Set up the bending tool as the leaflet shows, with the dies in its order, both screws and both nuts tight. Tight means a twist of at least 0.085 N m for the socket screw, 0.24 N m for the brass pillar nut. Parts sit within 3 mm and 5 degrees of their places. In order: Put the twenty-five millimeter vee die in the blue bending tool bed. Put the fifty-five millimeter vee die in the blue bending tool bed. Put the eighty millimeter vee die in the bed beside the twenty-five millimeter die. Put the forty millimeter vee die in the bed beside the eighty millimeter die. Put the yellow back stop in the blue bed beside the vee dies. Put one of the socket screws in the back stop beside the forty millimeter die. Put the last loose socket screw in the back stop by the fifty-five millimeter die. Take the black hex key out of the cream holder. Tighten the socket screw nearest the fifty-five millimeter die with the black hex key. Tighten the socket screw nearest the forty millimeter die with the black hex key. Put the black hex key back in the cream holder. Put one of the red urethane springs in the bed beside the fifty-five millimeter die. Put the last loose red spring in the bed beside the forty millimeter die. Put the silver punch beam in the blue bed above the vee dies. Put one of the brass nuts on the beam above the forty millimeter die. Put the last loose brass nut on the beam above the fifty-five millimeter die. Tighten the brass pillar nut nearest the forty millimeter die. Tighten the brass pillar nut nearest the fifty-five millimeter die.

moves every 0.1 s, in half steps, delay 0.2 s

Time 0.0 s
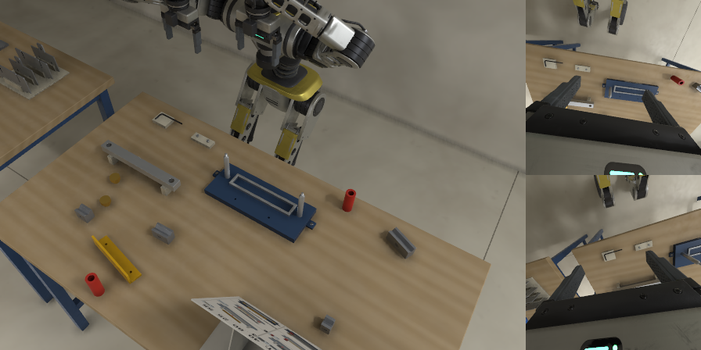C550 R443705552500600500580500440110e397683597 L501687513500600500580500440110e562666494

hold
B500500502
B500500508
B500500517
B500500526
B500500534
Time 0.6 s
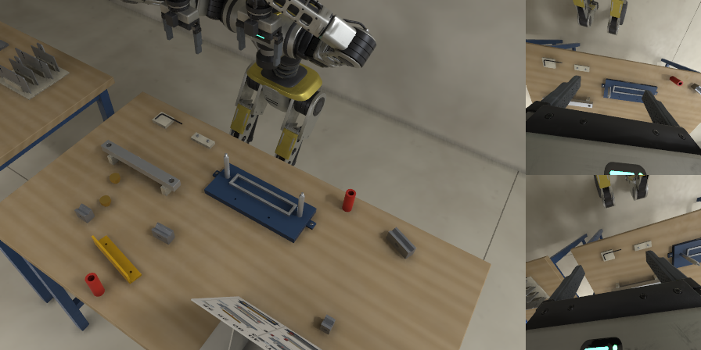C550 R443705551500600500581500441110e397683596 L502687513500600500581500441110e563666495

L502500500 B500500541
B500500548
R502500498 B501500554
B501500560
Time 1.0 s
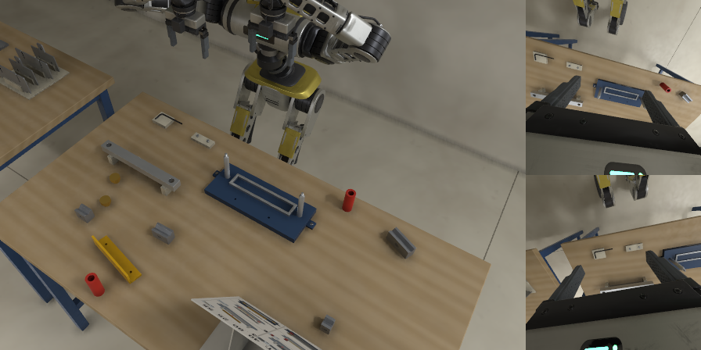C550 R448705544500600500586500449110e398683584 L510687512500600500586500449110e573666500

B500500566
B500500570
B500500574
B500500577
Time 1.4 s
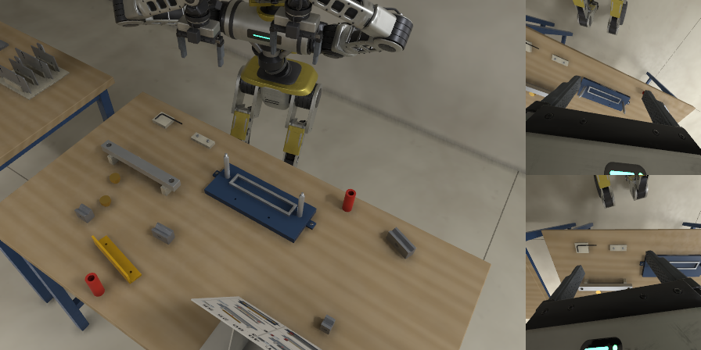C550 R461705531500600500595500468110e402683563 L528687513500600500595500468110e590666512

B500500579
B501500580
B501500580
L500500500 B500500580
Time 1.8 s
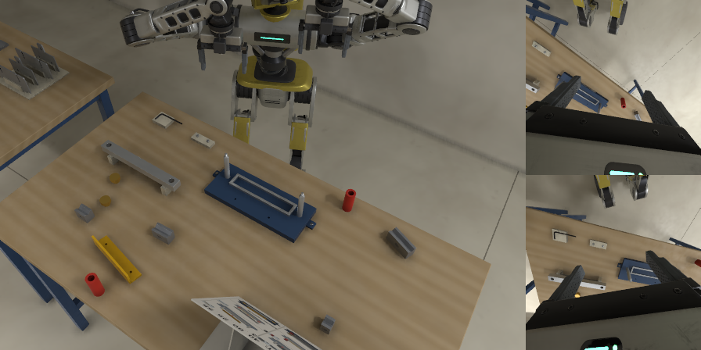C550 R478705520500600500600500492110e414683537 L548687519500600500600500492110e608666532

B500500579
B500500576
R500500500 B501500572
B501500568
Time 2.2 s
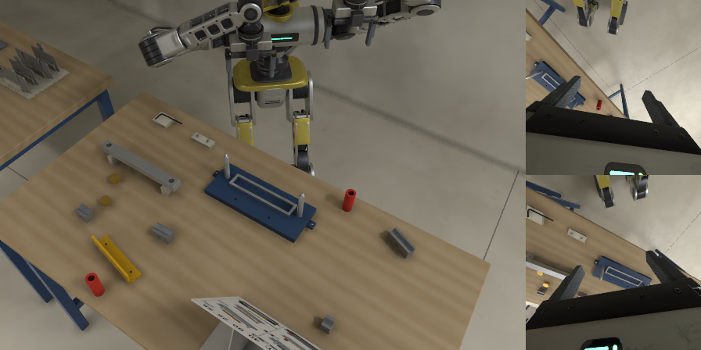C550 R496705514500600500599500514110e431683514 L564687528500600500599500514110e621666557

B500500564
B500500559
B500500552
B500500545
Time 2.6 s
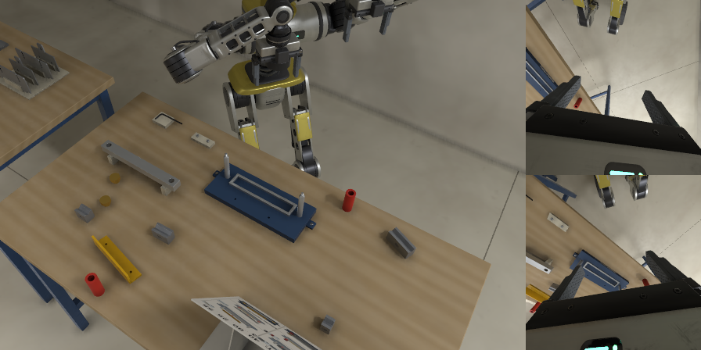C550 R516705511500600500593500537110e451683498 L579687541500600500593500537110e627666580

B500500538
B500500531
R497500500 L499500498 B500500523
B500500514
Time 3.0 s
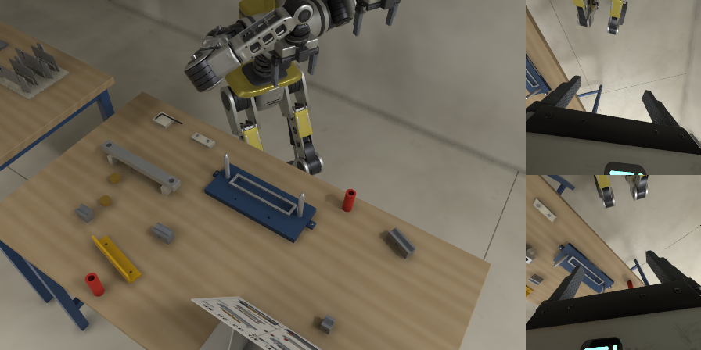C550 R527705512500600500587500549110e466683490 L586687550500600500587500549110e628666597

L499500498
B502500497
B505500488
B508500479
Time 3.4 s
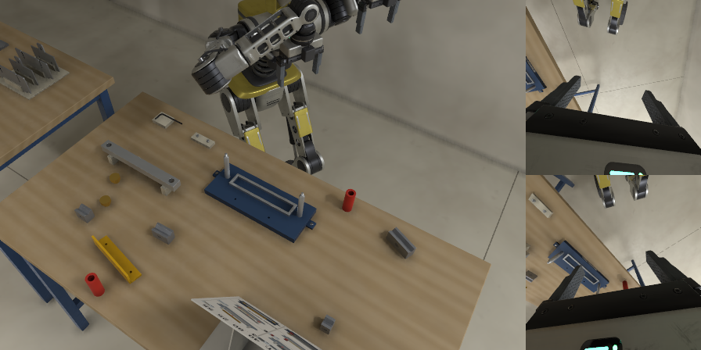C550 R530705513500600500585500552110e471683487 L588687552500600500586500552110e628666602

B512500471
R499500498 L499500498 B515499463
B518499455
B521499448
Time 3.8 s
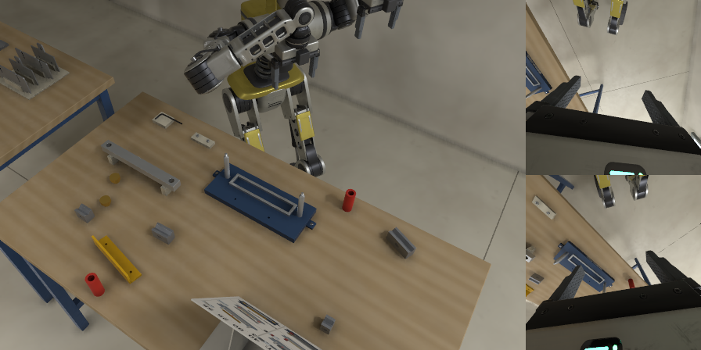C550 R526705508500600500589500546110e466683487 L586687544500600500589500545110e630666592

B523499441
B525499436
R497500500 L499500499 B527498431
B529498427
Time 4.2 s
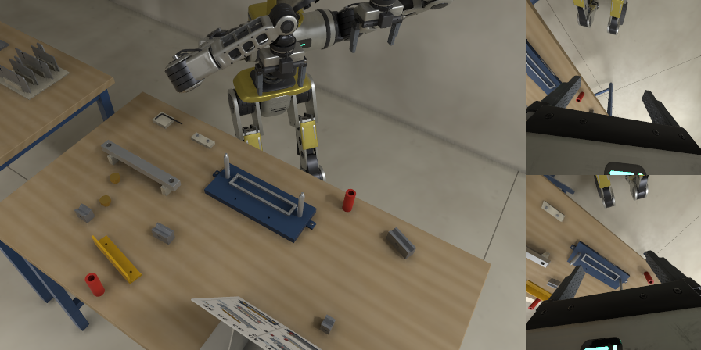C550 R515705499500600500595500530110e453683488 L580687523500600500596500530110e631666566

B530498423
B531498421
B531497420
B531497421
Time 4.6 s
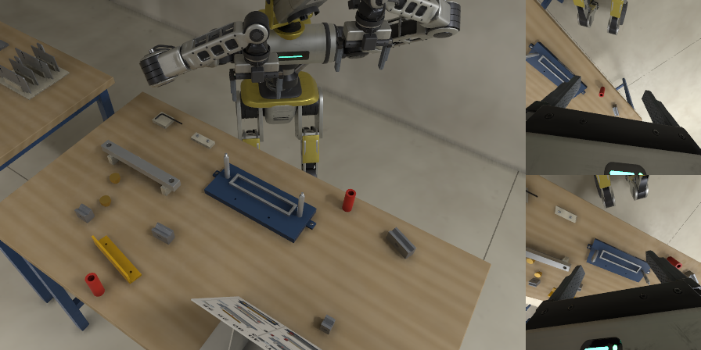C550 R498705490500600500600500507110e436683493 L567687498500600500600500507110e627666529

B531498422
B530498423
B529498425
B528498429
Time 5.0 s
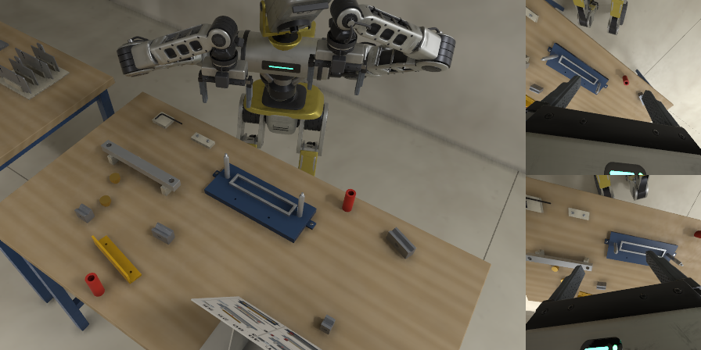C550 R478705484500600500598500483110e419683503 L547687476500600500598500482110e612666491

B526499435
B523499440
B521499446
B518499453
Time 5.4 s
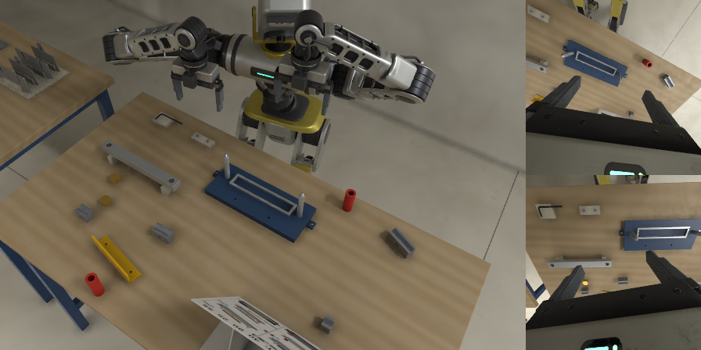C550 R462705484500600500593500464110e406683515 L528687462500600500593500464110e592666461

B515499461
R502500500 B512500469
R502500500 B509500477
L502500500 B506500486
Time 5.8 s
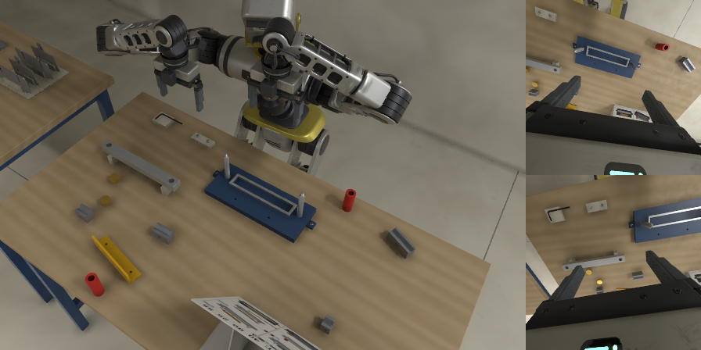C550 R448705486500600500586500450110e399683525 L511687454500600500586500449110e575666443

R502500500
hold
hold
hold
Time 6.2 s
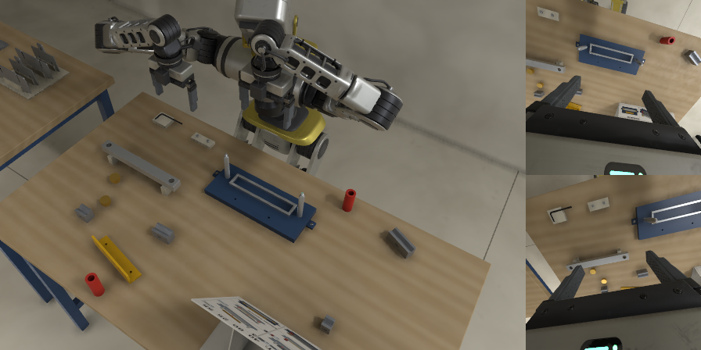C550 R446705486500600500585500447110e397683528 L507687452500600500584500446110e569666438

L500500500
hold
hold
R498510488500510500500e501492504 L504510487500492500500e513500504
R496522470500522500460e505484505 L512520470500484500500e529500508
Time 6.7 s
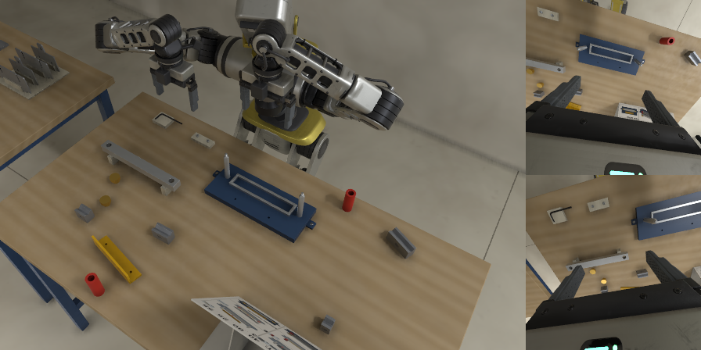C550 R446705486500600500585500447110e397683528 L507687452500600500584500447110e569666438

R494534448500538500460e510476502 L522534448500472500500e544504510
R491548429500552500460e517472493 L530546431500464500460e547520503
R487558413500560500486e520488473 L536556418500458500460e545536493
R483564403498562500500e521506454 L539562407500454500460
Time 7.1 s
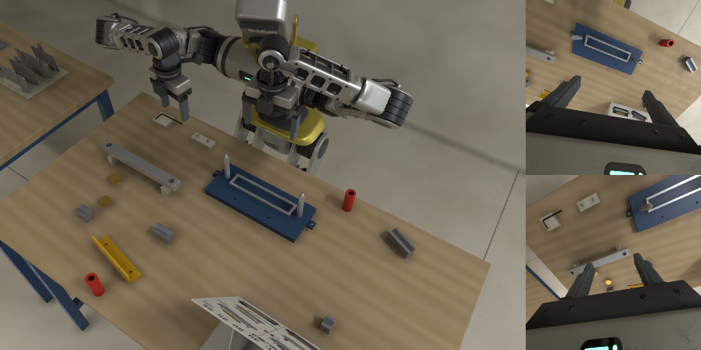C550 R445710480500600500574500433070e398680528 L509691446500600500591500458110e575666440

R483568399498562500500 L538562403500454500485
R485570401498562500500 L540560405498458500500
R487572401498560500500 L540562405498458500500
R487572403500560500500 L540562405500458500500
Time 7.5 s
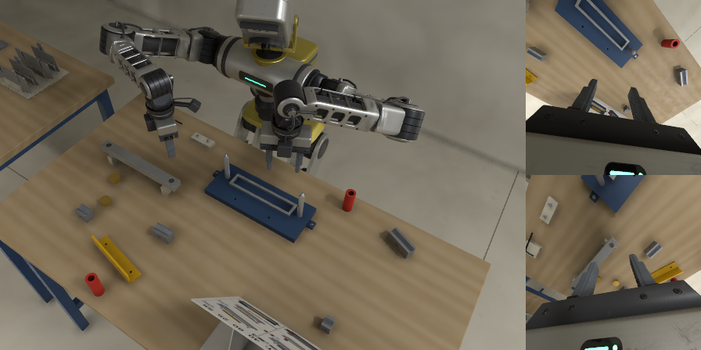C550 R441725457500600501531501405056e403680519 L519706423500600501600500494056e584675438

R486576405500560500500 L540562405500460500500
R487580411498558500500 L538564405498460500500e507522495
R488582419498556500500 L538564405498460498500
R490580431498550500500 L539564407498460498500
